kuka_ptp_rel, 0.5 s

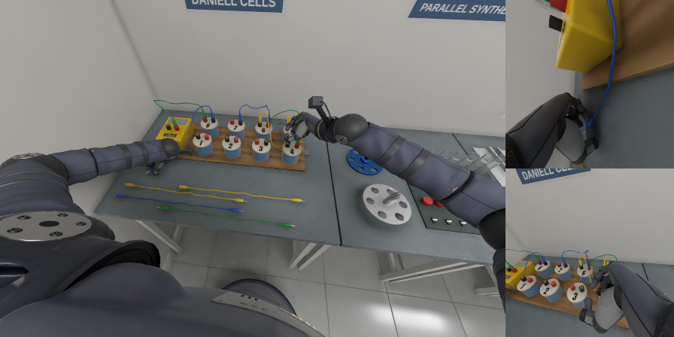R joints 71 24 -81 91 56 -39 79, 591 90 212, -11 66 -74, 99 17 0, 9, tips 18 30 106, 18 64 107, 7 44 74, -10 41 66, -21 39 59. L joints 37 66 -68 85 27 -85 78, 407 586 -1, -45 30 -84, -56 -83 0, 2, tips 18 -34 105, 18 -59 107, 6 -44 70, -10 -41 62, -21 -39 57. Torso joints 791. Base. Camera 119 26 644, 56 21 -80, 35 -94 0

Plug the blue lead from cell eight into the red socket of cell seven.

R: PTP_REL {A1 -0.03, A2 0.52, A3 -0.03, A4 -0.28, A5 0.66, A6 0.94, A7 -1.20}
R: GRIP(9.2)
L: PTP_REL {A1 1.08, A2 -0.03, A3 0.58, A4 1.04, A5 0.29, A6 -1.85, A7 -0.84}
L: GRIP(0.5)
L: SET_thumb({thumb_x 0.3, thumb_y -2.8, thumb_z -0.7})
L: SET_index({index_x 0.1, index_y 0.9, index_z 0.1})
L: SET_middle({middle_x 0.1, middle_y -0.1, middle_z -4.3})
L: SET_ring({ring_x 0.2, ring_y -1.0, ring_z -4.1})
L: SET_little({little_x -0.5, little_y -0.3, little_z -2.6})
